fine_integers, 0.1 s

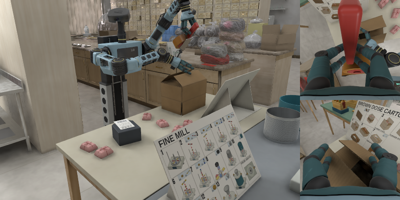R 549 184 1062, 63 62 -46, 70 -71 0, 99, tips 19 -58 131, 19 57 132, -19 59 131, -19 -58 132. L 538 194 1301, 19 11 -98, -28 -95 -16, 15, tips 19 15 130, 19 -16 130, -19 -15 130, -19 16 131. Base. Camera 1529 -1102 1396, -69 64 -33, 69 73 -3
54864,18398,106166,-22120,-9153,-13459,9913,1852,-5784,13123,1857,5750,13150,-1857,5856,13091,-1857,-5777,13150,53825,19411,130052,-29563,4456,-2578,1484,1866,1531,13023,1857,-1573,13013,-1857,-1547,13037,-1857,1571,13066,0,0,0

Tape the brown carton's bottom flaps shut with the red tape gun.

54839,18514,102838,-22098,-9143,-13465,9953,1854,-5801,13119,1857,5783,13142,-1857,5802,13107,-1857,-5685,13159,55536,12951,134751,-29499,2898,-6535,21,1871,-1020,11780,1857,2379,10151,-1857,2425,10150,-1857,-2431,10252,17,-14,-1
